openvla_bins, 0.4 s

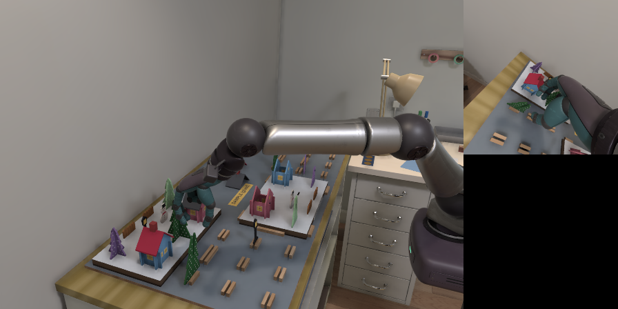R -82 145 834, 0 92 39, -92 -15 37, 37, tips 15 21 124, 24 73 125, 6 73 126, -10 40 66, -21 39 60. Base. Camera 631, 0 -92 -39

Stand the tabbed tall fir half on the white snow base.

125 133 126 128 128 128 98 128 128 128 128 128 128 128 128 128 128 128 128 128 128 128 128 128 128
